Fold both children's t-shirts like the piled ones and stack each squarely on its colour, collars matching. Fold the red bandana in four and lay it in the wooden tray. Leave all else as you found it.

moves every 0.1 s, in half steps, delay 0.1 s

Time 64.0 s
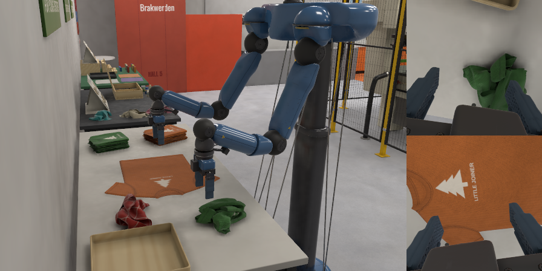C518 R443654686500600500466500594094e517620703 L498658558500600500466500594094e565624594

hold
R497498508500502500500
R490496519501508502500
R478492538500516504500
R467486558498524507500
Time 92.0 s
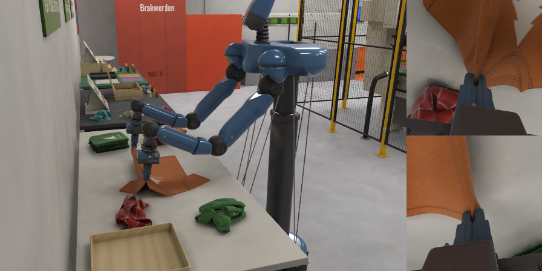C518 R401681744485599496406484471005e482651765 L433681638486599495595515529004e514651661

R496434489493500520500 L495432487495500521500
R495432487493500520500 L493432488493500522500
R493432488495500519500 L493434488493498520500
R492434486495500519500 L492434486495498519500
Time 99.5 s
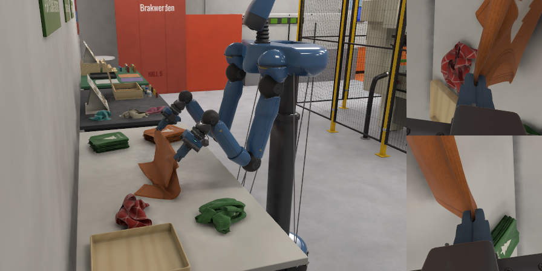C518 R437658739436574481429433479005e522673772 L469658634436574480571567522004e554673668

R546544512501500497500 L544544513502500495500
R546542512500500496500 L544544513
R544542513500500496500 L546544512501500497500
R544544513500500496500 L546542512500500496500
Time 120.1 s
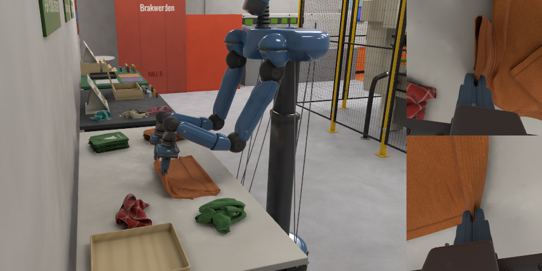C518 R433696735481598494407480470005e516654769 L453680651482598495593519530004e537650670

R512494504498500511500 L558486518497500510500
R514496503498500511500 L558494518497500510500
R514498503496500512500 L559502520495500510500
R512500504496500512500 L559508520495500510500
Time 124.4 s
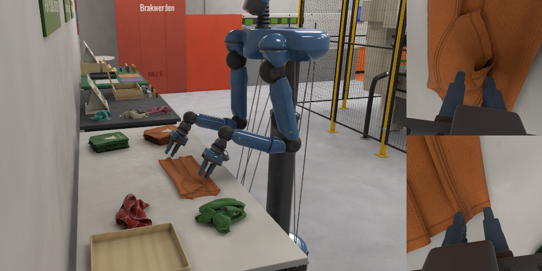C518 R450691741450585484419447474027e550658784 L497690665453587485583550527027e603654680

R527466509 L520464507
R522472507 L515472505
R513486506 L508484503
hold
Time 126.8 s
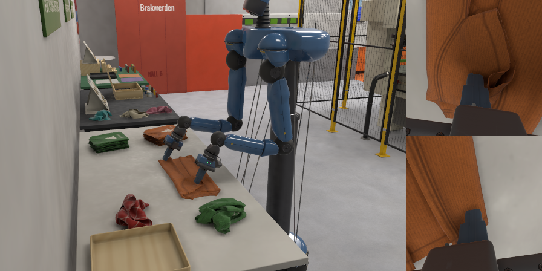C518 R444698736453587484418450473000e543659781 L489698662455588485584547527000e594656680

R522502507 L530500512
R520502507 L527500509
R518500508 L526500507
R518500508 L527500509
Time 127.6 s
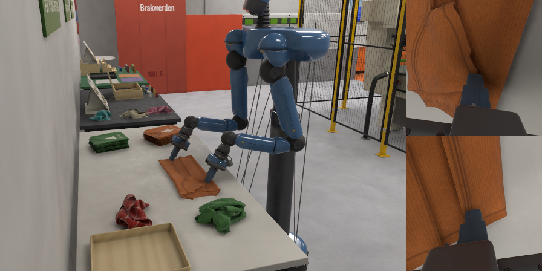C518 R453699739452587484418450473000e551658785 L502699667455588485584547527000e608652680

R519500505 L524500508
R520500507 L527500509
R518496508 L527498509
R517492506 L520492507
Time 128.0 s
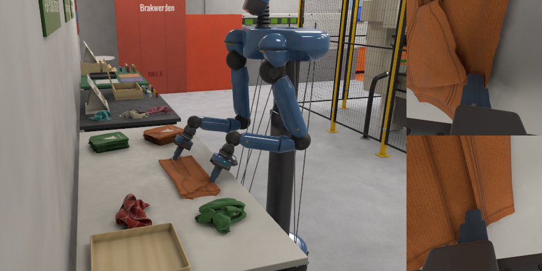C518 R457699741452587484418450473000e555658787 L507699668455588485584547527000e614650679

R515486505 L515488505501500497500
R510480505 L507484506
R507476506 L498478507502500495500
R505470507 L495470508
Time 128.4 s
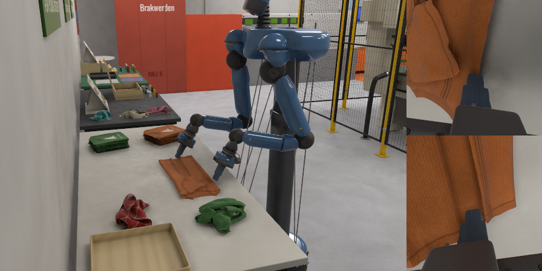C518 R460696742452586484418450473000e558657789 L511696670456589486584546527000e617648677

R503464507 L491462510502500495500
R501458508 L489458511502500495500
R501456508 L485456510500500496500
R500464504 L486466508500500496500
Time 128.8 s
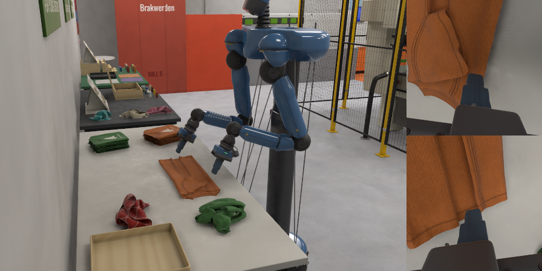C518 R461689744452587484418450473000e558657789 L509688672459590487586543528000e611651676

R499476503 L490478506
R499488503 L494488502
hold
hold
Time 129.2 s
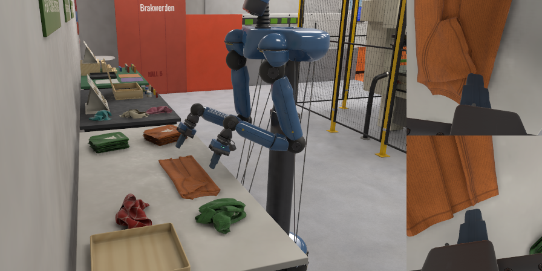C518 R461683744452587484418450473000e557657788 L507683673461591488587541528000e606653676

hold
R500496500 L500496500
R500484500e497484499 L500484500e500484500
R500466500e497466499 L500466500e500466500
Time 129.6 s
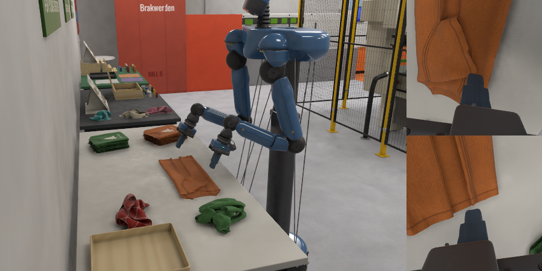C518 R461683744452587484418450473000e557657788 L507683673461591488587541528000e606653676

R500452500e497458499 L500452500e498458501
R500450500e495460498 L501450502e496460500
R500454500e497460499 L500454500e496462500
R500460500e500460500 L500460500e500460500
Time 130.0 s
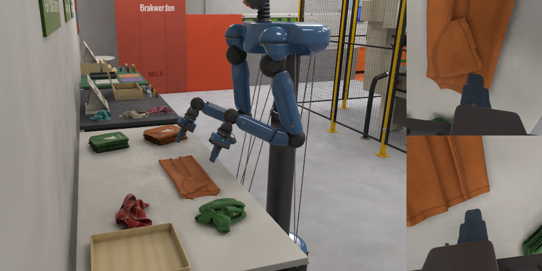C518 R461673744453587484418450473000e556650788 L507673673461591488587541528000e605645676

R500462500e500460500 L500462500e500460500
R500466500e500460500 L500468500e502460499
R500480500e503466501 L500480500e504464500
hold
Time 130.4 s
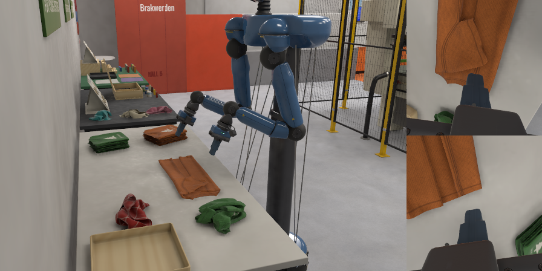C518 R461665744453587484418450473000e556641788 L507665673461591488587541528000e605637676

hold
hold
hold
hold
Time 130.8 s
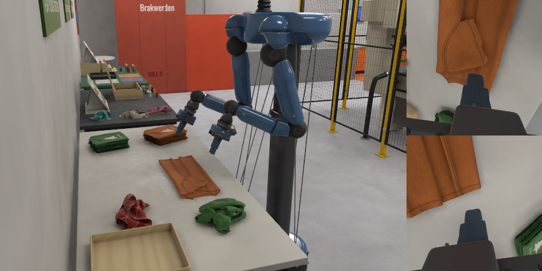C518 R461664744453587484418450473000e557639788 L507664673461591488587541528000e606634676

B500501495
B499504483
B498508467
B497512452
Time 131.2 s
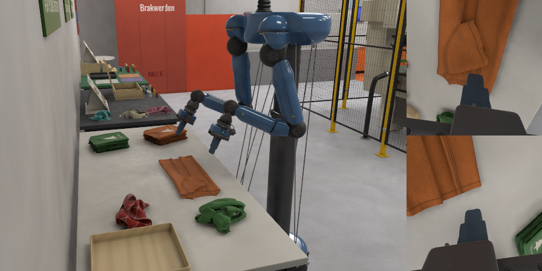C518 R461664747452587485417450475000e558639788 L506664674461591488587541526000e605634675

B497514441
B497515435
B497515433
B497515437
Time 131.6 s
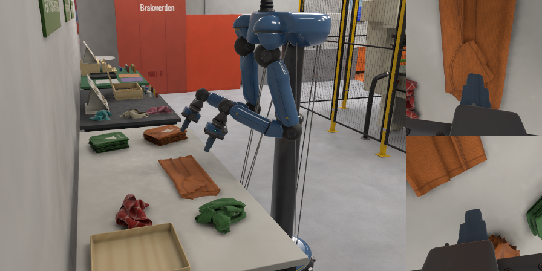C518 R468664761450587494414450489000e570639785 L499664682459591495591541511000e597634666

B497513444
B498510456
B498506471
B499503488
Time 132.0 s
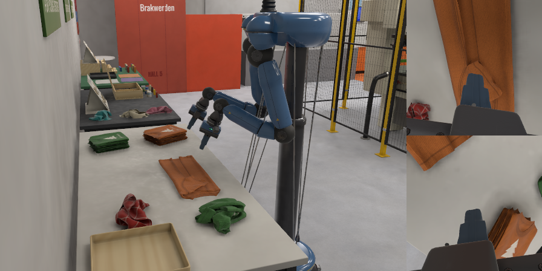C518 R476664774450587502413450504000e581639780 L494664691459591502591541496000e588634658

hold
hold
hold
hold
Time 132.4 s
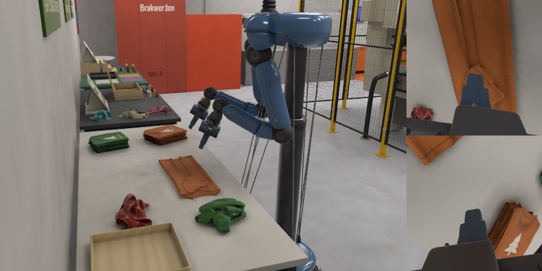C518 R478664775450587503414450506000e583639780 L494664692459591503591541494000e587634657

hold
R500500496499504498510 L486500503499504498510
R501504491496510495500 L468502506496510495500
R501508485493518492500 L442504512493518492500
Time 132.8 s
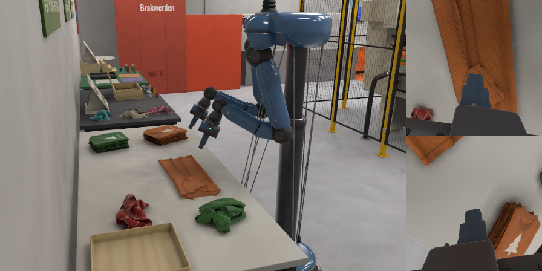C518 R478664775451587504413450507000e582639780 L493664692460591503591540493000e585635658

R500512478489524489516 L421508518492524490517
R501516474486528486500 L412510521491528488500
R500518472486528486508 L414512522491530487516
R502520471488528485500 L419516525491530487500
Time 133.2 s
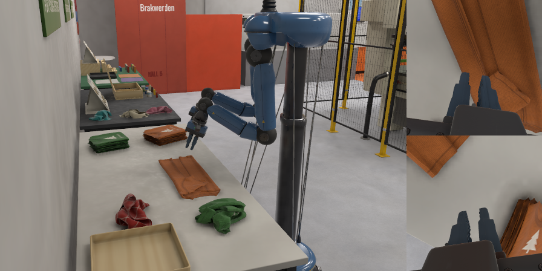C518 R478667770458591505413458525016e577639780 L477666696467594504591533475017e567640668

R503520473488530485507 L425518529489530487508
R502522471486530486500 L435518532489530487500
R502524471486530486507 L443518537491530488507
R501524474486530486500 L454520541491530488500
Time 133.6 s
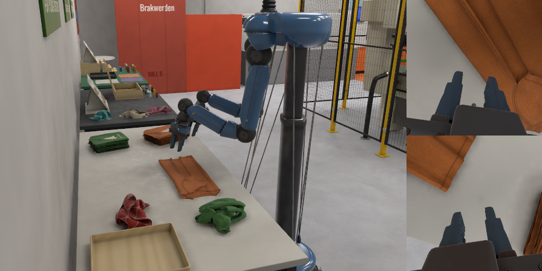C518 R478672764469595504417471548031e571640779 L460670702478598502585520452033e545639676

R501524474486530486504 L463522542491530488500
R503526473489530487500 L470526546492530490500
R503528473493530488500 L476528550496532491505
R501530474495532487500 L480530553499534492500
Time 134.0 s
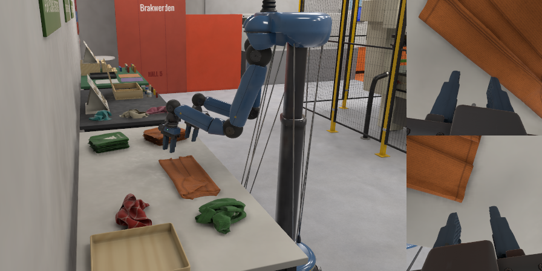C518 R478677758480598501429485568042e565640778 L452676711488599500573509433040e531635682

R501534474497532486505 L480534553500532494500
R501536474497532486500 L478540554498532494500
R501538476495532487500 L479544555497534493504
R500538477496530489500 L482544554499532492500
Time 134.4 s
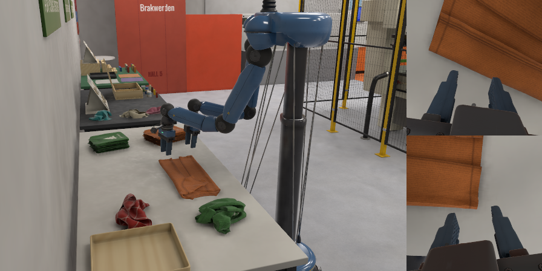C518 R479685753490600502447493584047e559640776 L447684723494600500554504416045e522631688

R500536478496528489503 L485542549500528494500
R500528483496522491500 L487532537500522496500
R500518489498514494500 L492518524499514498500
R500508496499506498500 L495508510500506500500
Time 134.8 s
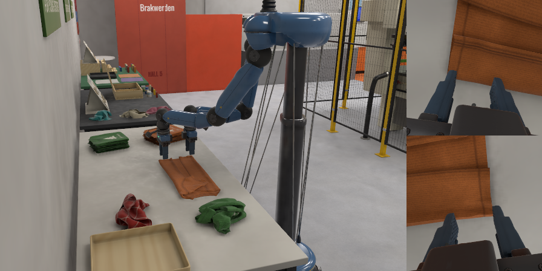C518 R479693748499600500465499594050e555639774 L443693733500600500535500406049e513624695

hold
R502498499
L502498499500500500500
R500500500 L500500500
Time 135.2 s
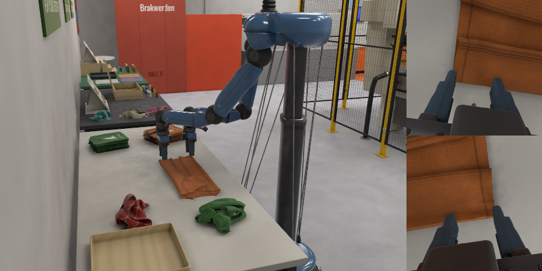C518 R479694748500600500468500595050e554639774 L442694735500600500533500405049e512623697

R500508500 L500508500
R500516500 L500516500
R500520500 L503520501
R500520500 L501518502
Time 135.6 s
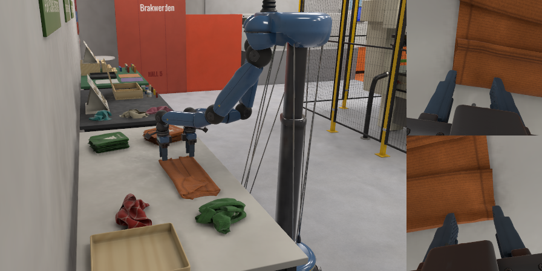C518 R479696747500600500467500595050e554639774 L443696735500600500532500405049e512623697

R500520500 L500518500502500499500
R500518500 L500518500
hold
R500502500
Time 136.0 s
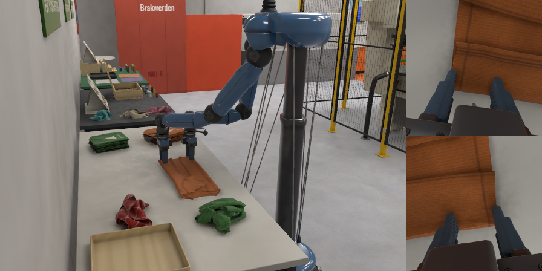C518 R479700747500600500467500595050e554639774 L443700735500600500533500405049e510622697

hold
L502500499
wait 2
R501500502 L501500502
L499500503
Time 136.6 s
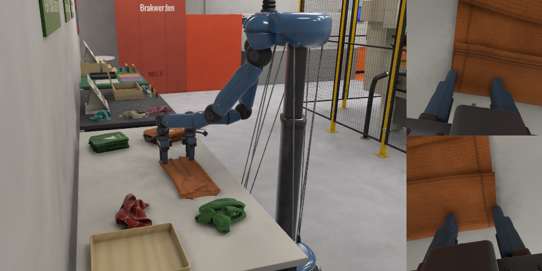C518 R479701747500600500467500595050e554639774 L443700735500600501533500405049e511622697

hold
hold
hold
R500502500 L500502500
R500504500 L500504500
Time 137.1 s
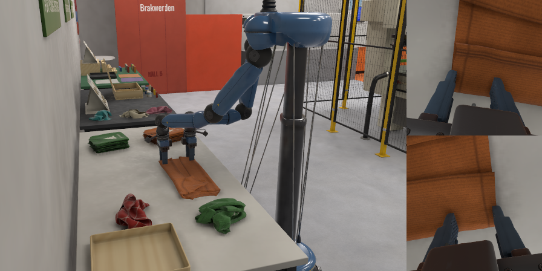C518 R479701748500600500467500595050e554639774 L443700735500600500533500405049e510622697

R500506500 L500506500
R500506500 L500506500
R500506500 L500506500
R500508500 L500506500
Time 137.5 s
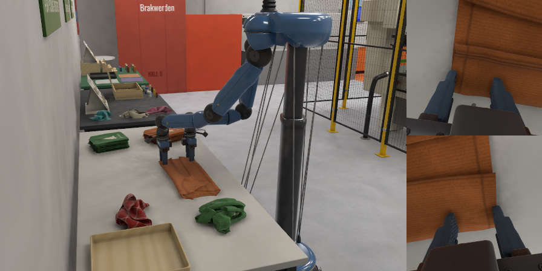C518 R479702748500600500467500595050e554639774 L442701735500600501533500405049e510621698

R500510500 L500506500
hold
R500506500499500498492 L500508500499500498494
hold
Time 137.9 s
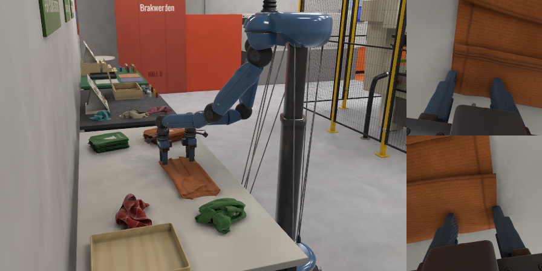C518 R479702748499600500467500595050e554639774 L443702735500600501533501405049e510621698

hold
R501508502500500500504
R501506502 L502506499
hold
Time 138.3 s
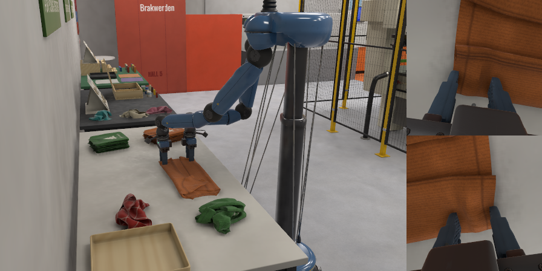C518 R478702748499600500467500595042e554639774 L442702735500600501533501405043e509621698

R500508500499500498495 L502508499500500500493
hold
R501506502499500498493
R501506502500500500504
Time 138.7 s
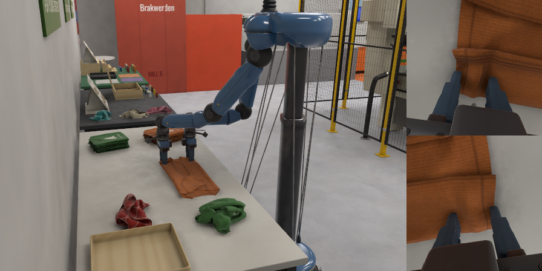C518 R478702748500600500467500595043e554639774 L442702735500600501533501405037e510621698

hold
hold
R500508500499500498493 L501506497497500499494
hold
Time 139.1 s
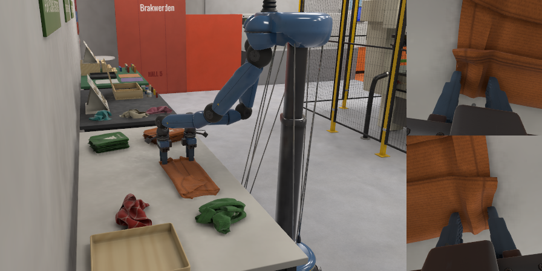C518 R478702748499600500467500595037e554639774 L442702735500600501533501405037e510621698

L502508499
R502506499500500500504
hold
R501506502
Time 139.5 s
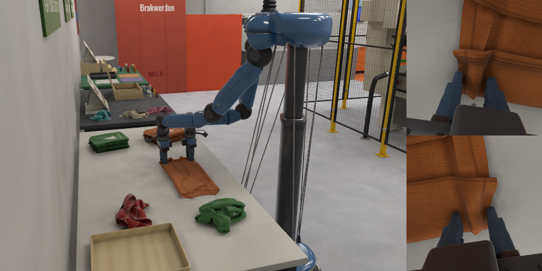C518 R478702748499600500468500595031e554639774 L442702735500600500533500405031e510621698

R501506502499500498494 L501508497499500498494
hold
R501508502
L501508497500500500500
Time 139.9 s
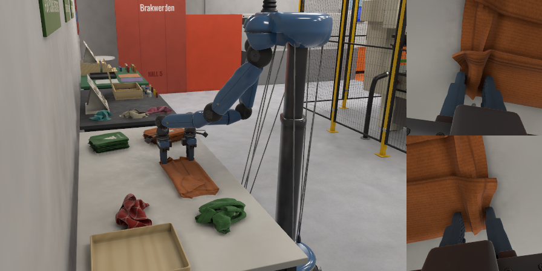C518 R478702748499600500468500595026e554639774 L442702735500600500533500405026e509621698

R501508502499500498493 L501508497500500500493
hold
hold
L502508499
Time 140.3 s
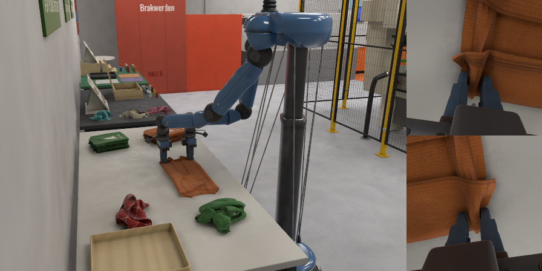C518 R478702748500600500468500595019e554639774 L442702735500600501533501405020e510621698

R502506499500500500493 L502508499499500498492
hold
R500508500
hold
R503508501501500497493 L501508497500500500493
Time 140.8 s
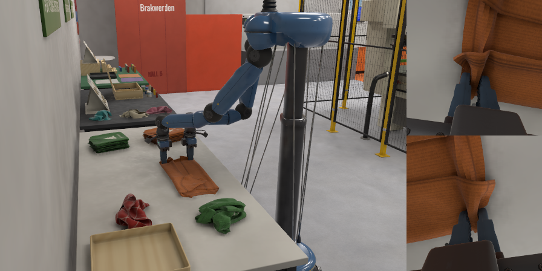C518 R478702748499600500468500595014e554639774 L442702735500600501533500405014e509621698

R501508502501500497493 L501506497499500498493
L502508499
hold
hold
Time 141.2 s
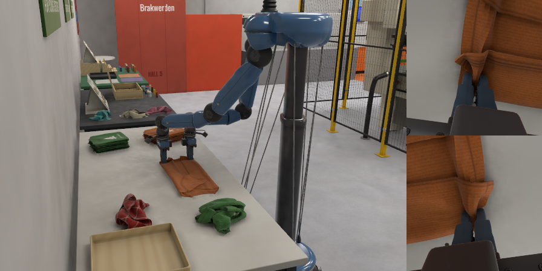C518 R478702748500600500468500595008e554639774 L442702735500600500533500405009e509621698

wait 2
R502506499
hold
R501508502 L502506499500500500500
hold
L500508500
R501508502500500500500
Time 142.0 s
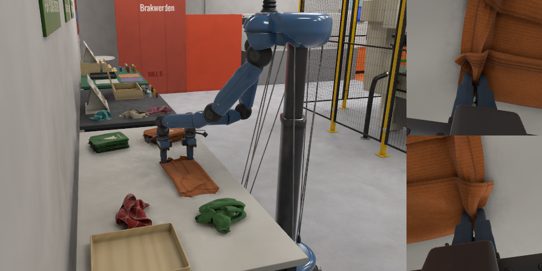C518 R478702748500600500467500595008e554639774 L443701735500600500533500405009e510621698

hold
hold
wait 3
L502506499
hold
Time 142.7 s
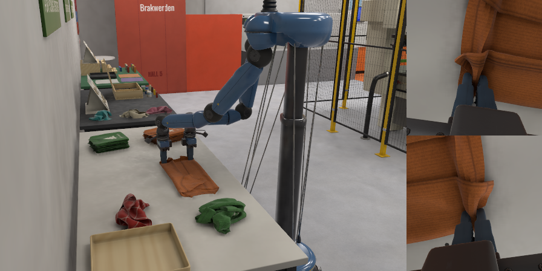C518 R478702748500600500467500595008e554639774 L443701735500600500533500405009e510621698

hold
L500508500
hold
hold
hold
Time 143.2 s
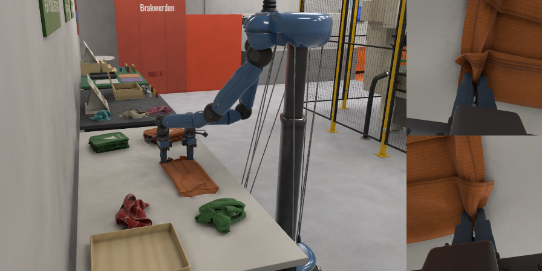C518 R478702748500600500467500595008e554639774 L442702735500600500533500405009e510621698

hold
L502506499
hold
hold
L500508500
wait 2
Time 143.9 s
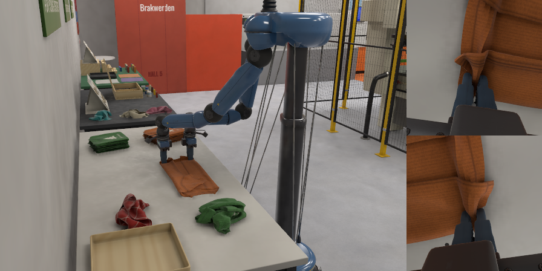C518 R478702748500600500467500595008e554639774 L442702735500600500533500405009e510621698

L502506499
hold
hold
L500508500
hold
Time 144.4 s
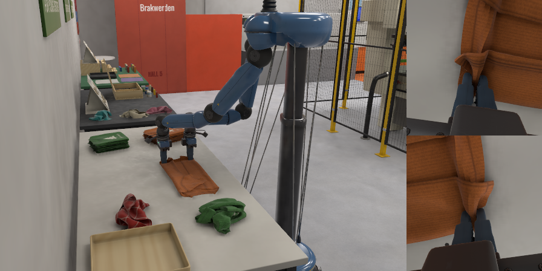C518 R478702748500600500467500595008e554639774 L443701735500600500533500405009e510621698

hold
hold
L502506499
hold
hold
